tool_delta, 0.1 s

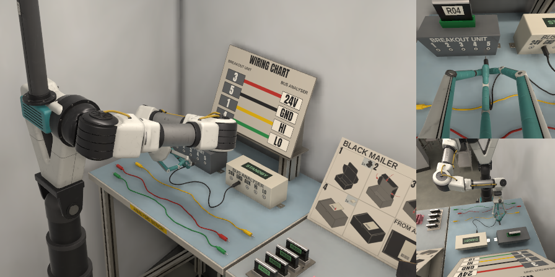R -70 1215 1930, 53 71 46, 30 35 -89, 13, tips 0 -5 197, 8 8 197, 20 -11 176. Camera 2122, 1 49 87, 100 -1 0

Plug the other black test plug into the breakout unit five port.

R506503523496503505487t500504499i495495498m500500501
